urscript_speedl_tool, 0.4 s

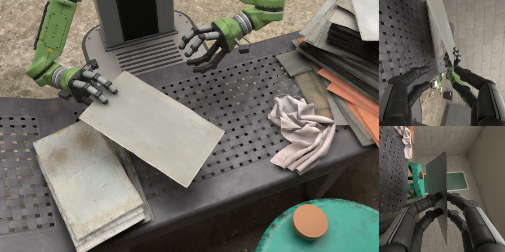R -203 721 580, 83 -17 -53, -16 -98 7, 0, tips 18 -6 145, 18 7 146, -18 7 146, -18 -6 146. L 2 713 711, -84 29 -45, -31 -95 -2, 46, tips 19 31 146, 18 -31 146, -18 -31 147, -18 31 147. Camera 897, 0 83 56, 100 0 0

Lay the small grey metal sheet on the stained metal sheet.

speedl(in_tool([-0.121, 0.014, -0.178, 0.07, -0.59, -0.13]), a=5) # right
rq_move(255) # right
set_thumb([0.000, 0.000, 0.000]) # right
set_index([0.000, 0.000, 0.000]) # right
set_middle([0.000, 0.000, 0.000]) # right
set_ring([0.000, 0.000, 0.000]) # right
speedl(in_tool([0.000, 0.000, 0.000, 0.00, 0.00, 0.00]), a=5) # left
rq_move(162) # left
set_thumb([0.000, 0.000, 0.000]) # left
set_index([0.000, 0.000, 0.000]) # left
set_middle([0.000, 0.000, 0.000]) # left
set_ring([0.000, 0.000, 0.000]) # left
